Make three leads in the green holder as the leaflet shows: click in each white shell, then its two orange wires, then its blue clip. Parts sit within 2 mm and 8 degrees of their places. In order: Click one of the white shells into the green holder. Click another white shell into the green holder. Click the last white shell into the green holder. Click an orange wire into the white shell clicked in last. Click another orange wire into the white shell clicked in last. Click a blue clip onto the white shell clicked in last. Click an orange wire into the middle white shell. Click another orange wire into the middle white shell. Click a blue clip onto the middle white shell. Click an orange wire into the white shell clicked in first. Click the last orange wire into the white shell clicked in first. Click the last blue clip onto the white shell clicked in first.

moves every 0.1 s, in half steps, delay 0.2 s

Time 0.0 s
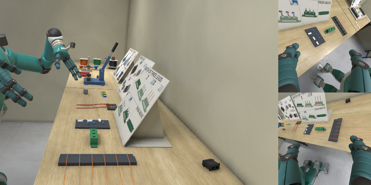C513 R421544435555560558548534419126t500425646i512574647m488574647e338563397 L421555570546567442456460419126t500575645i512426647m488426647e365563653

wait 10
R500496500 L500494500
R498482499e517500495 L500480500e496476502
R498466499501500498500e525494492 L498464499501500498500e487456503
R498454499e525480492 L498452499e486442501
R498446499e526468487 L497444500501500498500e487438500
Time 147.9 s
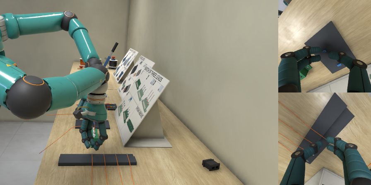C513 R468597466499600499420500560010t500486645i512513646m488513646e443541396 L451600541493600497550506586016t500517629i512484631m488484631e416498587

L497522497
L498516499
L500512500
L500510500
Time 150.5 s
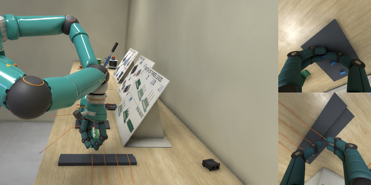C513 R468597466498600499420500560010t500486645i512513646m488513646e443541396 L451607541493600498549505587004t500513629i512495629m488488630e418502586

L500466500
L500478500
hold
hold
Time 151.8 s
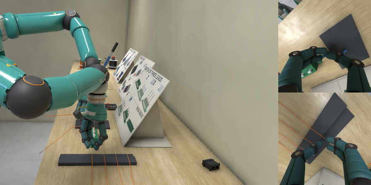C513 R468598466498600498420500560010t500486645i512513646m488513646e443541396 L451598527493600497544505590001t500511629i512498627m488488631e420496580

L500500423500488500500
L502506427500490500500
L501508429498490499500e518508440
L500510430498488499500
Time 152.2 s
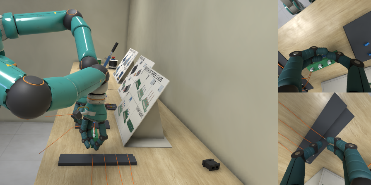C513 R468597466498600498420500560010t500486645i512513646m488513646e443541396 L451596509493600497536505593001t500511630i512499627m488488632e426496567

L502508434498490499500
L501510452500492500500
L501506470
L500502487
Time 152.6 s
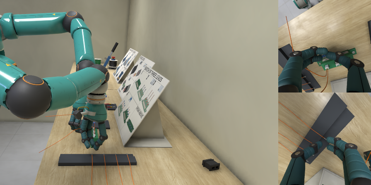C513 R468598466498600499420500560010t500486645i512513646m488513646e443541396 L452598495494600496529506596001t500511630i512499627m488488632e429498555

hold
hold
hold
L507500501500498500500
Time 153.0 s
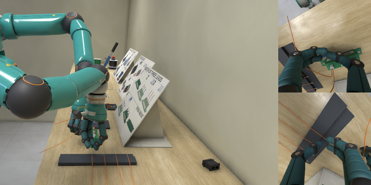C513 R468597466498600499420500560010t500486645i512513646m488513646e443541396 L452598492494600496528505596001t500511630i512499627m488488632e430500552

L515500504
L522500505497498500500
L528500507
L529500508e503506497
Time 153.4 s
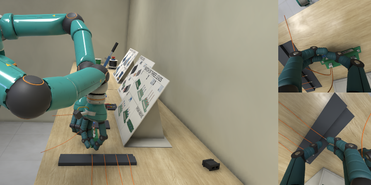C513 R468597466498600499420500560010t500486645i512513646m488513646e443541396 L454598493494600496527505596001t500511630i512499627m488488632e430500552

L528500507500498500500
L525500505
L517500504
L509500502
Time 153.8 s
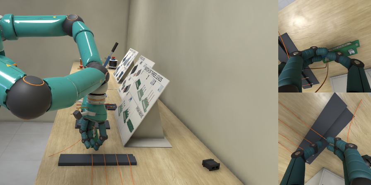C513 R468598466498600499420500560010t500486645i512513646m488513646e443541396 L459598494494600495526506596001t500511630i512499627m488488632e430502552

L503500500
hold
hold
L503500503500498500500
L506500502
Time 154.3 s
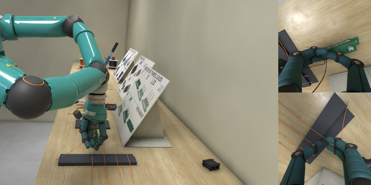C513 R468597466498600499420500560010t500486645i512513646m488513646e443541396 L462598495494600495525506597001t500511630i512499627m488488632e430503552

L507502503
L506502502500500503500
L504500501
L503500500
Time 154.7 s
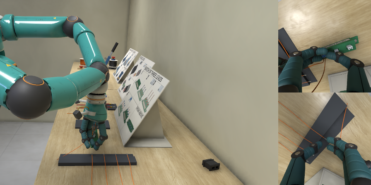C513 R468597466498600499420500560010t500486645i512513646m488513646e443541396 L463598495494600495524506597001t500511630i512499627m488488632e430503552

L503500500
hold
hold
L501500498
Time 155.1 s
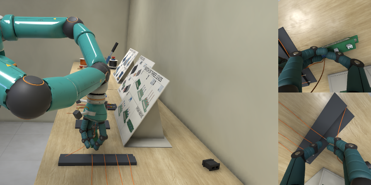C513 R468597466498600499420500560010t500486645i512513646m488513646e443541396 L464598495493600495524507597001t500511630i512499627m488488632e430504552

hold
L503500497
hold
hold
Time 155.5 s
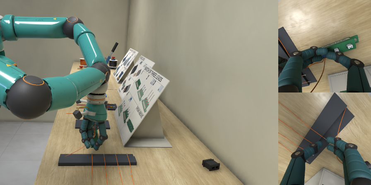C513 R468597466498600499420500560010t500486645i512513646m488513646e443541396 L464598495493600495524507597001t500511630i512499627m488488632e431504551

Lt500492495i500501500m500510495
L501500498
L503500500
L502500501
hold
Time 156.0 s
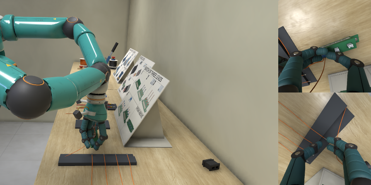C513 R468597466498600499420500560010t500486645i512513646m488513646e443541396 L464598495493600495524507597001t500511630i512499627m488488632e431504551

hold
L500502500
L500504500
L500508500
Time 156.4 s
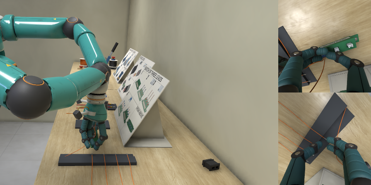C513 R468597466498600499420500560010t500486645i512513646m488513646e443541396 L464598495493600495524507597000t500511630i512499627m488488632e431505551

L502508501
L502506501
L500506500
hold
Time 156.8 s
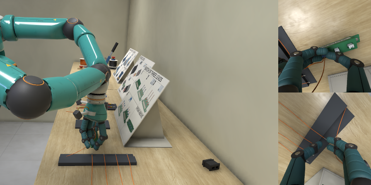C513 R468597466498600499420500560010t500486645i512513646m488513646e443541396 L464599495493600495524507597000t500511629i512499627m488488632e431506551

hold
hold
Lt500495497i500497501m500508496
Lt500500499i500491503m500502498
Lt500504500i500487503m500499499
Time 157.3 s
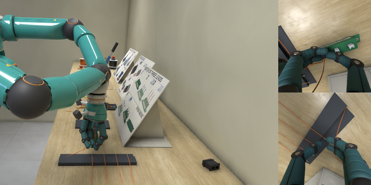C513 R468597466498600499420500560010t500486645i512513646m488513646e443541396 L464600495493600495524507597000t500511629i512499627m488488632e431506551

Lm500498499
Lt500504500
Lt500504501
hold
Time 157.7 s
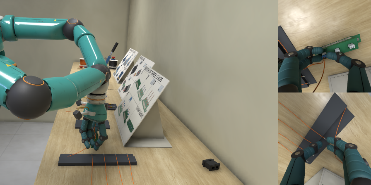C513 R468598466498600499420500560010t500486645i512513646m488513646e443541396 L464600495493600495524507597008t500513629i512489630m488487631e431506551

L500500500501500498500
L500496500503504497500t500503502
L499490502503508493500
L500486500505510491500t500501501
L498488499503508493500t500499500
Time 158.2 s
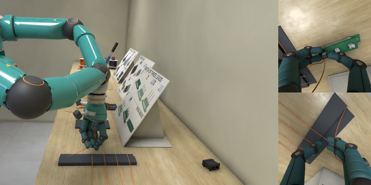C513 R468597466498600499420500560010t500486645i512513646m488513646e443541396 L464600495494600496526505597013t500516629i512486630m488486631e431505550

L498494499504506495500t500498499
hold
hold
L500500500
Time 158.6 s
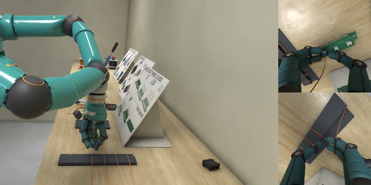C513 R468597466498600499420500560010t500486645i512513646m488513646e443541396 L464597495499600499532501595013t500516630i512486630m488486631e430502550

Lt500496500i500503500m500504500
Lt500498499i500501499m500502499
Lt500497500i500503500m500503500
Lt500499499m500502499
Lt500496498i500503499m500504498
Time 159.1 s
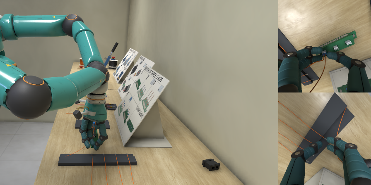C513 R468597466498600499420500560010t500486645i512513646m488513646e443541396 L464597495499600500532500595008t500513629i512488630m488488631e430502550

Lt500499500i500501500m500501500
Lt500497499i500502499m500503499
Lt500501501i500500501m500500501
Lt500501501m500499501
Li500499501
L500502500
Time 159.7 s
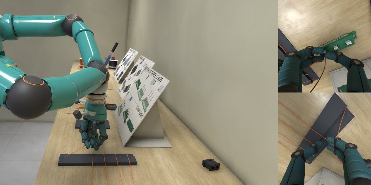C513 R468597466498600499420500560010t500486645i512513646m488513646e443541396 L464597495499600500532500595004t500511629i512490630m488490630e430502550

L500504500
L500506500
L500508500
L500510500
L500514500e501502496
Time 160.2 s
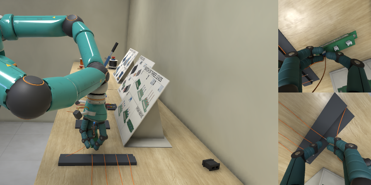C513 R468597466498600499420500560010t500486645i512513646m488513646e443541396 L464598495499600500532500595005t500511629i512490631m488490630e430502550

L500518500t500500501e501504493
L499518502m500499502
L499518502t500501502m500498502
Lt500499500i500502499m500500501
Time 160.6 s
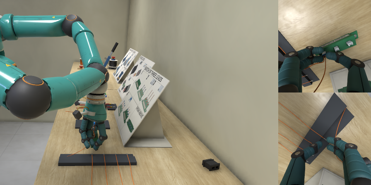C513 R468597466499600499420500560010t500486645i512513646m488513646e443541396 L464599495500600499532500595004t500511628i512490631m488490629e431502549

Lt500497499i500504498m500502500
Lt500494498i500506497m500504500
hold
L498514499
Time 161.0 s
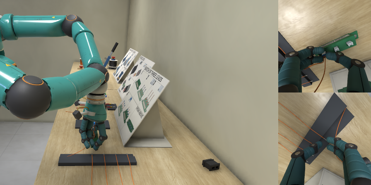C513 R468598466498600498420500560010t500486645i512513646m488513646e443541396 L464599495500600499532500595003t500511626i512492629m488490627e431502549

L498510499t500498500i500498500m500501501
L498506499t500504502i500491502m500496503
L496498499t500508503i500487503m500492503
L490490497t500509504m500491504
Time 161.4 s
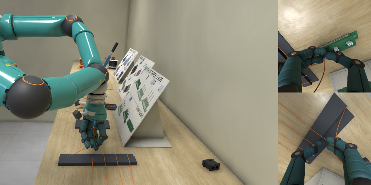C513 R468598466498600499420500560010t500486645i512513646m488513646e443541396 L464599495500600499532500595001t500510626i512495628m488490627e431502549

L480482496500500500500t500509503m500491503
L470478496498498499500t500503501m500496501
L467474499491492495500m500499500
R499502502 L470470502482486491500
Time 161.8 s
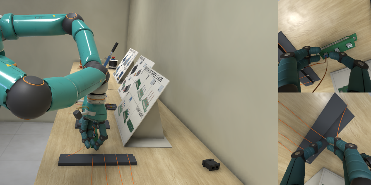C513 R468597466498600499420500560010t500486645i512513646m488513646e443541396 L461597495500600499532501595020t500520630i512483631m488482631e430500550

R497502513 L475460508473478486500m500501500e477448561
R495502522 L478454511465472482500
R497500516 L480450512458470482500
L479452514456472485500
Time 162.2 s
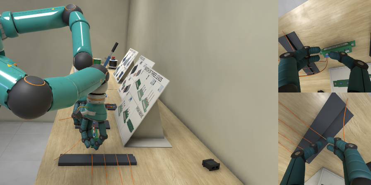C513 R468597467498600499420500560010t500486645i512513646m488513646e443541397 L456590495508599488522510597021t500519630i512482631m488481631e427491559

L478452511454472486500
L480452509455472489500
L480452509454474491500
L481452511451476491500
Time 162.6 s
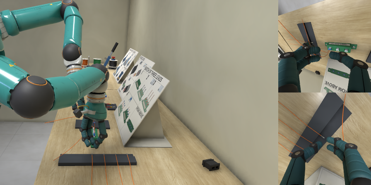C513 R467597469499600499420500560010t500486645i512513646m488513646e443542399 L451578497528587458502543590020t500519630i512482631m488482631e418485577

L483454512449476493500
L484456510448478494500
L492466501447480496500
L501478493447482496500
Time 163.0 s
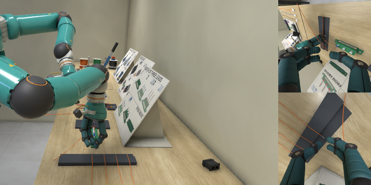C513 R467597469499600499420500560010t500486645i512513646m488513646e443542399 L447567499542565437491572569020t500519630i512482631m488482631e406498600

L508494483448486497500
L516508477452488499500
L516512480463492498500
L510508488476494498500
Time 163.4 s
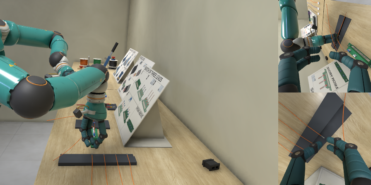C513 R467597469499600499420500560010t500486645i512513646m488513646e443542399 L447562496551537423487592536020t500519630i512482631m488482631e394523610

L505504494
hold
hold
hold
